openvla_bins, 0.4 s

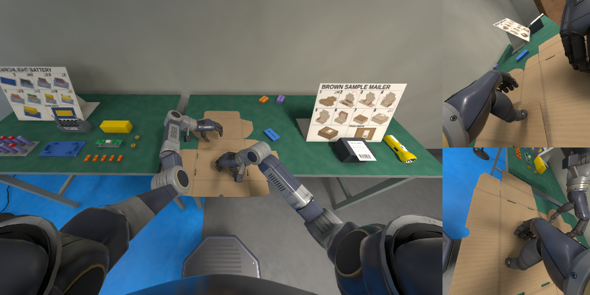R 28 117 700, 3 62 79, -88 -35 31, 59, tips 15 10 125, 21 84 125, 4 84 125, -12 85 122, -28 87 109. L -38 -55 796, 32 49 81, -90 43 9, 58, tips 16 -11 125, 21 -84 125, 4 -85 125, -12 -85 122, -28 -87 109. Base. Head 0 53. Camera 647, 0 -61 -80

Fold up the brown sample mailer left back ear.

129 126 127 128 128 128 157 128 128 128 128 128 128 128 128 128 128 128 128 128 128 128 125 148 109 126 123 127 159 127 130 127 128 128 128 128 128 128 128 128 128 128 128 128 128 128 128 128 128
